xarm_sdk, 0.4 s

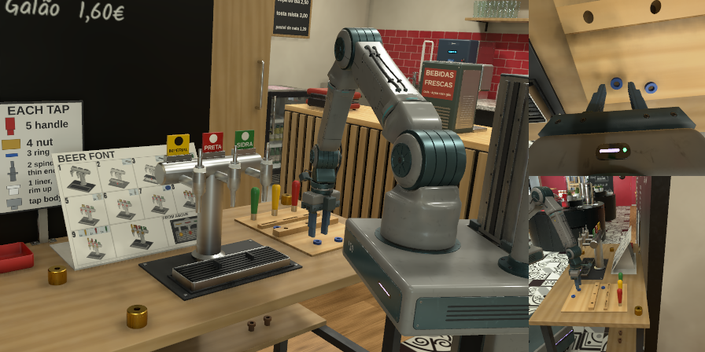R 124 -502 45, 0 0 -100, -86 -50 0, 40. Base. Camera 531 971 581, -15 -96 -24, -99 14 6
arm.set_servo_cartesian([123.9, -502.3, 45.3, -179.7, 0.1, -59.8])
arm.set_gripper_position(307)
base.move(0.0, 0.0, 0.0)

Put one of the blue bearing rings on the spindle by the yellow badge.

arm.set_servo_cartesian([124.4, -501.3, 20.5, -179.7, 0.1, -60.2])
